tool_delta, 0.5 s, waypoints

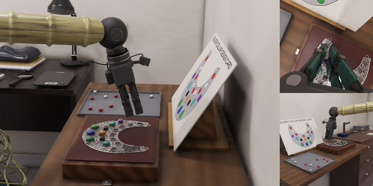R -17 430 1025, 25 97 2, 8 1 -100, 13. Base. Camera 1380, 0 35 94, 100 -1 0

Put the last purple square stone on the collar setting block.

R463625496496500513495
